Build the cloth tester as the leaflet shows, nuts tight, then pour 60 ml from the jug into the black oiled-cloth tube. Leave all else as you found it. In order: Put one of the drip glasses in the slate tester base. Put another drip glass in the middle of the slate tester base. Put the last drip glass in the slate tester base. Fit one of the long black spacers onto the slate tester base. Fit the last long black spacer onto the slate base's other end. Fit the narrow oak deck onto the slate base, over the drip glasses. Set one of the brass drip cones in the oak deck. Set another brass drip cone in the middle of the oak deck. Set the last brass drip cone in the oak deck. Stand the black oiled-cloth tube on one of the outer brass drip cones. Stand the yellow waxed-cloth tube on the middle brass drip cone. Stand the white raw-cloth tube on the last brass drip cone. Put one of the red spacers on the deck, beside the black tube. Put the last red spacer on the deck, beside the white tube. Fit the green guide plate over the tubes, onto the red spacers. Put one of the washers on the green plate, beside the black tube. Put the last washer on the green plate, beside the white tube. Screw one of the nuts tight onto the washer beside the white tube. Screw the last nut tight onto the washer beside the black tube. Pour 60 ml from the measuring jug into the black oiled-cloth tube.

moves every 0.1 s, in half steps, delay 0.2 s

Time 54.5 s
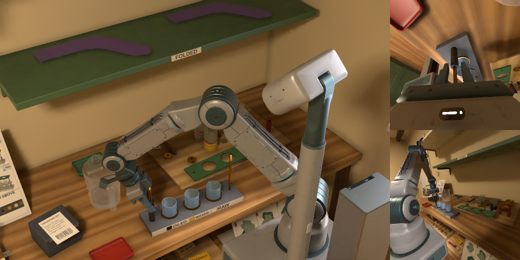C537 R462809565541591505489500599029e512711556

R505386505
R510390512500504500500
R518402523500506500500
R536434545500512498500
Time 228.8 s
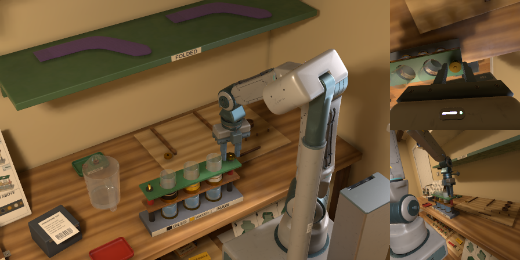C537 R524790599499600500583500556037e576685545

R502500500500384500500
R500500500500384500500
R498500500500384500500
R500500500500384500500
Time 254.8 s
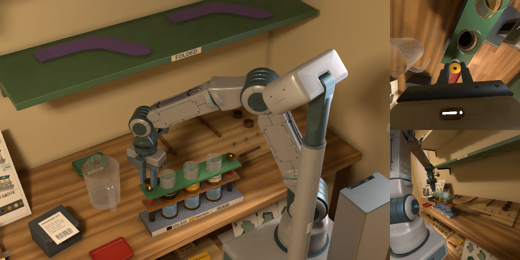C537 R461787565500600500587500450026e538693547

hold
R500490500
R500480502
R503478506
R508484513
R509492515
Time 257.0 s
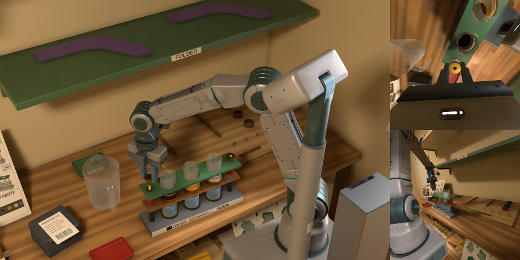C537 R461784566500600500587500450026e540692547

R500510498
R502510500
R500510500498500500500
R500510500
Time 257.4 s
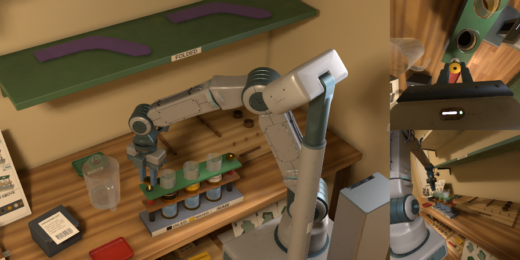C537 R461786565500600500587500450026e539692547

R500512500
R502512500
R502512500
R500510500
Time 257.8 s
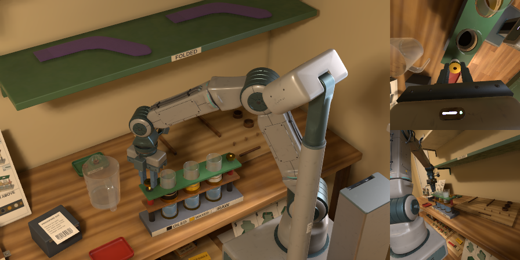C537 R461788565500600499587500450026e538693547

R500510500
R500510500
R500508500
R500500500
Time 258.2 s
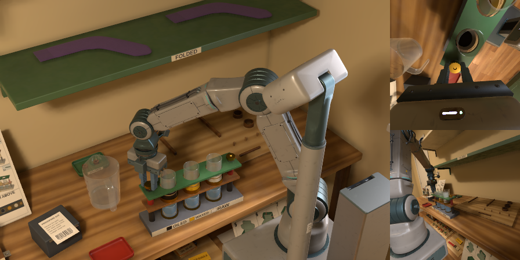C537 R461790565500600499587500450026e538693547

hold
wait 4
R500500500500524500507
R500500500500552500500
R500500500500582500500
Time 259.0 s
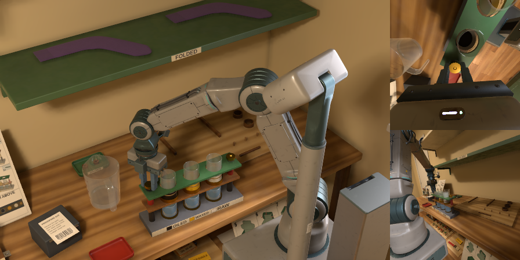C537 R461790565500600499586500449026e538693547

R500500500502598500500
R500500500502592500500
R500500500500570500510
hold
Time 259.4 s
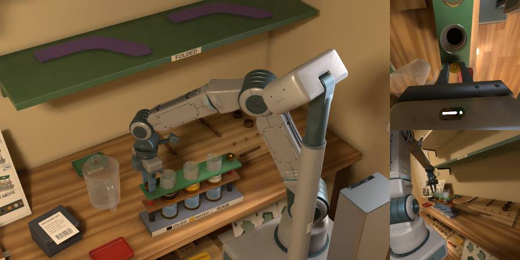C537 R461790565500600500539500408027e537693545

R500500502500500500500
R500500500500482500500
R500500500500478500500
R500498500500478500500
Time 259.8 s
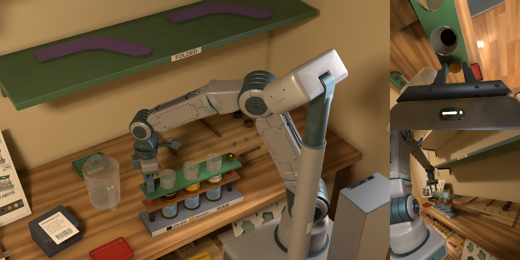C537 R461790565500600500530500404037e537693544

R502498500500472500500
R502498500500440502500
R500500500500406502500
R500500500500386500500
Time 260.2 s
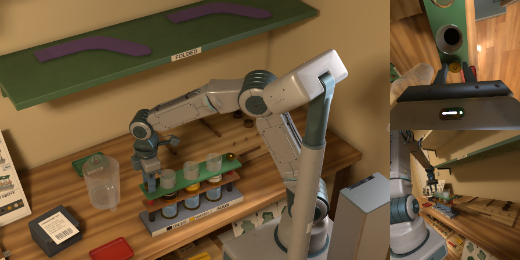C537 R461790565500600500552500414037e537693545

R500500500500382498500
R500500500500382500500
R500498500500382500500
R502498500500382500500
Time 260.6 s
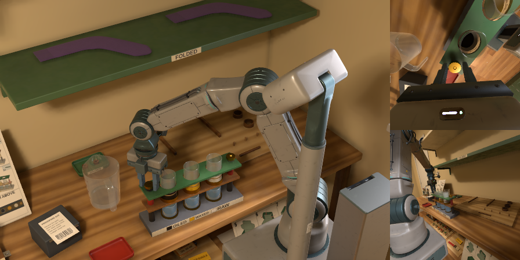C537 R461790565500600499597500478037e538693548

R500500500500382500500
R500500502500382500500
R500500502500382500500
R500498500500382500500
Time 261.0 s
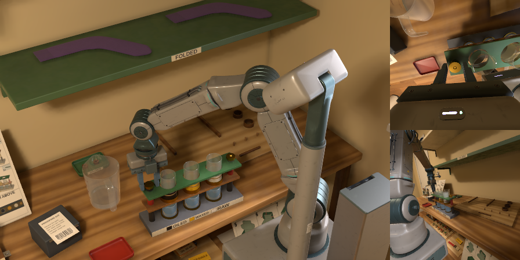C537 R461790565500600500588500547037e538693551

R500500500500382500500
R500500500500382500500
R502500500500382500500
R502498500500382500500
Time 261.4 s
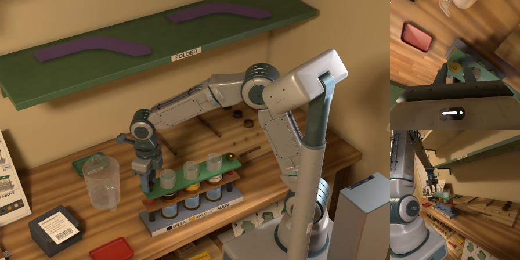C537 R461789565500600500526500597037e539693554

R500498500500382500500
R500500500500382500500
R500500500500380500500
R500500500500380500500
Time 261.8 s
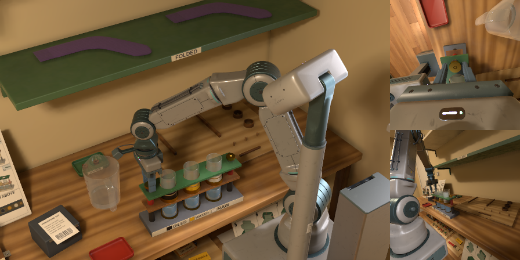C537 R461789565500600500448500585037e540693557

R500498500500382500500
R500500500500382500500
R500498500500382500500
R500500500500382500500
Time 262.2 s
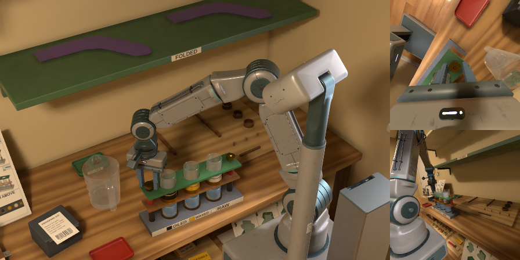C537 R461789565500600500400500509037e541694562

R500498500500386500500e505502515
R502500500500402502500
R500500500500426502500
R500500500500458500500
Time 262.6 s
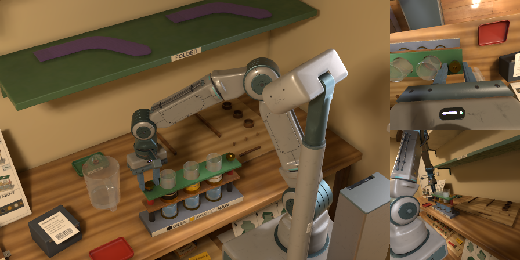C537 R461789565500600501418500443037e541695565

hold
hold
R500500500500500500500
hold
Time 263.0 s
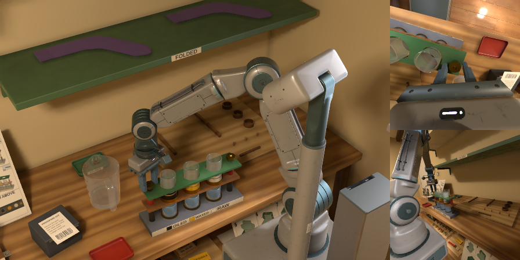C537 R461789565500600501435500424037e541695567

hold
R500500500500526500487
R502500500500554500500
R500500500500584500500
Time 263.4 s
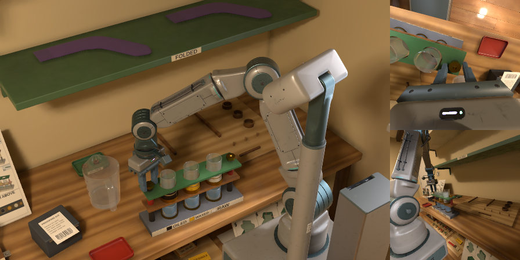C537 R461789565500600501431500427028e541695567

R500500500500604500500
R500500500500616500494
R500500500500618500500
R502500500500618500500
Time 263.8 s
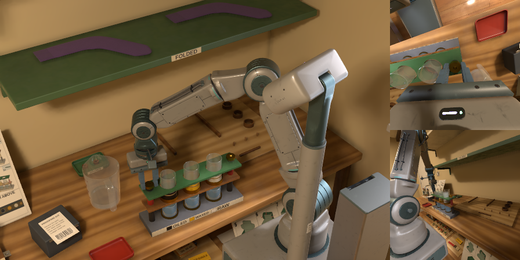C537 R461789565500600501401500485028e541694563

R502500500500618500500
R502500500500618500500
R502500500500618500500
R502500500500618500500
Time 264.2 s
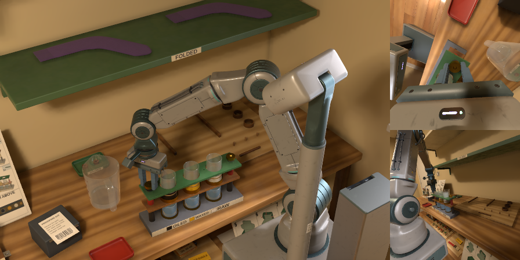C537 R461789565500600500416500554028e540694560

R502500500500620500500
R502500500500620500500
R502500500500618498500
R502500500500618498500
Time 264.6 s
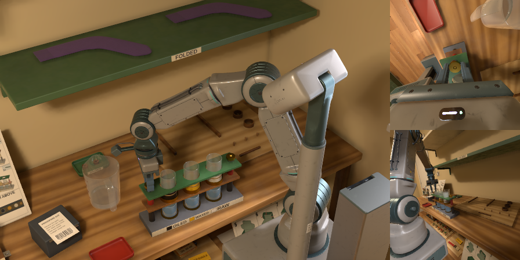C537 R461789565500600500492500600028e539693555

R502500500500618500500
R502500500500618500500
R502500500500618500500
R502500500500618500500
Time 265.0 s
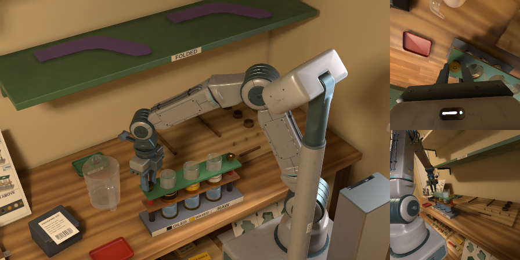C537 R461789565500600500567500574028e539693552

R502500500500618500500
R500500500500620500500
R500500500500620500500
R500500500500618500500
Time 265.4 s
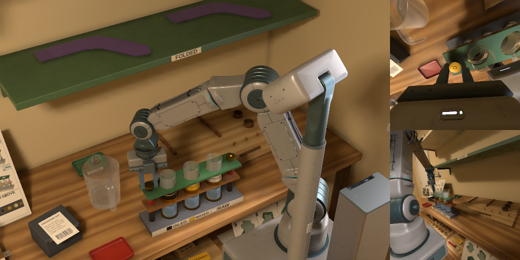C537 R461789565500600500600500501028e538693549

R500500500500618500500
R500500500500618500500
R500500500500616500500
R500500500500598500500
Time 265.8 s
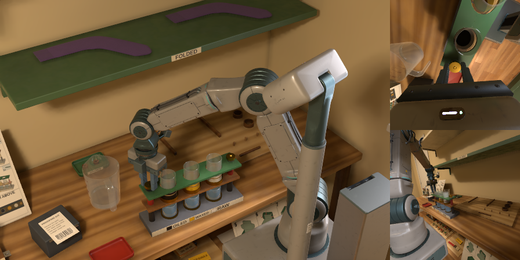C537 R461789565500600500576500435028e538693547

R500500500500570500510
R500500500500518500509
R500500500500466500500
R500500500500420500500
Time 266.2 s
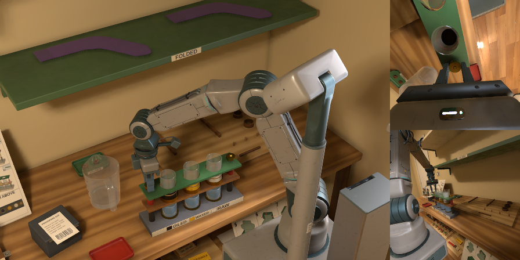C537 R461789565500600500526500404038e537693544

R502500500500394500500
R502500500500384500500
R500500502500382500500
R500498500500382500500
